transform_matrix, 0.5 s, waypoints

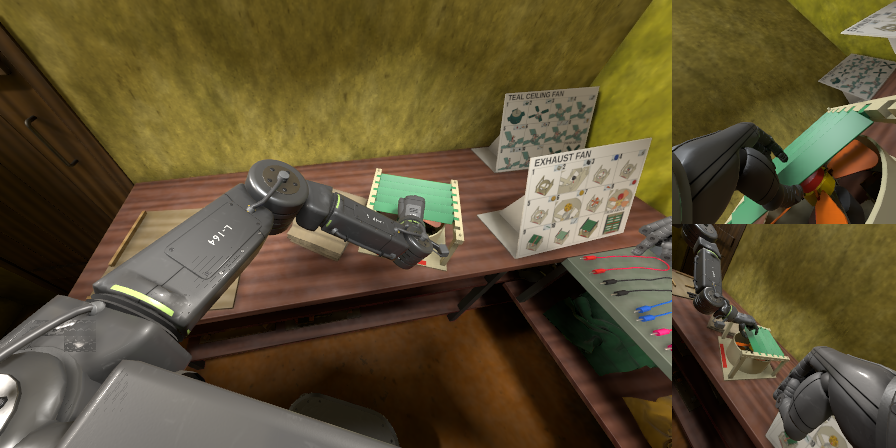R 479 -431 1082, 11 28 -95, 71 65 27, 0, tips 18 37 68, 15 40 104, 5 36 63, -8 34 56, -18 32 50. L 630 -79 942, 64 -2 -77, -77 1 -64, 20, tips 13 -17 104, 13 -62 105, 6 -36 62, -8 -33 54, -18 -33 49. Base. Head 14 49. Camera 130 16 1416, 64 16 -75, 24 -97 0
right matrix: -0.696 0.710 0.107 0.479 0.706 0.650 0.281 -0.431 0.130 0.271 -0.954 1.082; gripper: 0.000; thumb: 0.018 0.037 0.068; index: 0.015 0.040 0.104; middle: 0.005 0.036 0.063; ring: -0.008 0.034 0.056; little: -0.018 0.032 0.050
left matrix: -0.019 -0.766 0.643 0.630 -1.000 0.009 -0.018 -0.079 0.008 -0.643 -0.766 0.942; gripper: 0.020; thumb: 0.013 -0.017 0.104; index: 0.013 -0.062 0.105; middle: 0.006 -0.036 0.062; ring: -0.008 -0.033 0.054; little: -0.018 -0.033 0.049
base: 0.000 0.000 0.000
head: 0.247 0.850

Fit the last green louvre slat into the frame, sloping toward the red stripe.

right matrix: -0.696 0.710 0.107 0.479 0.706 0.650 0.280 -0.431 0.129 0.271 -0.954 1.082; index: 0.015 0.039 0.105
left matrix: -0.122 -0.832 0.542 0.595 -0.993 0.101 -0.069 -0.041 0.002 -0.546 -0.838 1.005; ring: -0.008 -0.034 0.055; little: -0.017 -0.033 0.049
